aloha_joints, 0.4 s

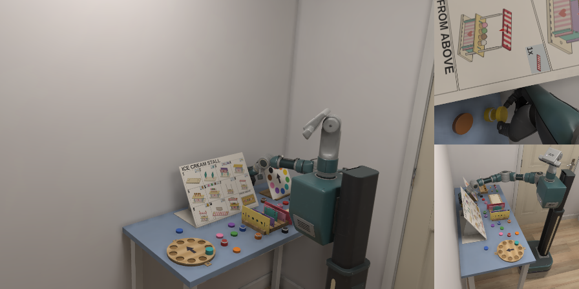R joints 78 34 -81 55 72 -42 -26, 780 -221 56, 29 -31 -90, 73 68 1, 17, tips 14 24 124, 16 67 126, 6 45 64, -10 42 57, -22 41 52. Torso joints 627. Base. Camera -871 1117 910, 79 -54 -28, -55 -83 4
[1.353, 0.586, -1.411, 0.968, 1.250, -0.739, -0.451, 0.18, 0.014, 0.024, 0.124, 0.016, 0.067, 0.126, 0.006, 0.045, 0.064, -0.010, 0.042, 0.057, -0.022, 0.041, 0.052, 0.627, 0.000, 0.000, 0.000]

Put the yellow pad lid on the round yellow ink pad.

[1.327, 0.566, -1.404, 0.924, 1.257, -0.710, -0.481, 0.02, 0.015, 0.031, 0.123, 0.016, 0.059, 0.124, 0.006, 0.045, 0.064, -0.010, 0.042, 0.057, -0.022, 0.041, 0.052, 0.627, 0.000, 0.000, 0.000]
